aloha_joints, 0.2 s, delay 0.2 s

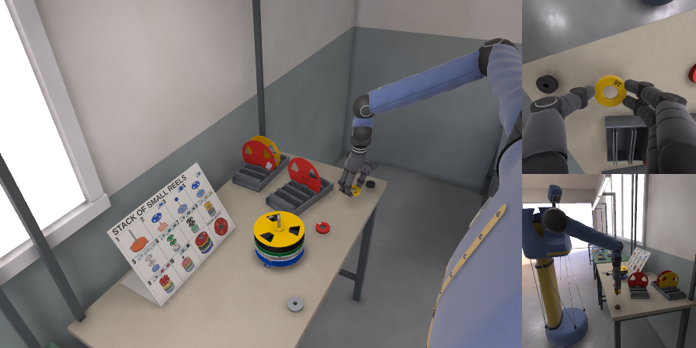R joints 92 79 -117 107 -65 -7 46, 565 -617 72, 1 1 -100, 33 94 1, 46, tips 0 -34 176, 15 34 178, -15 35 178. Torso joints 839. Base. Camera 208 611 1040, 45 -68 -58, -85 -52 -4
[1.607, 1.384, -2.043, 1.870, -1.132, -0.122, 0.795, 0.30, 0.000, -0.034, 0.176, 0.015, 0.034, 0.178, -0.015, 0.035, 0.178, 0.839, 0.000, 0.000, 0.000]

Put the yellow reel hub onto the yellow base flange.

[1.633, 1.307, -1.982, 1.952, -1.219, -0.114, 0.820, 0.21, 0.000, -0.022, 0.173, 0.015, 0.024, 0.176, -0.015, 0.024, 0.176, 0.839, 0.000, 0.000, 0.000]
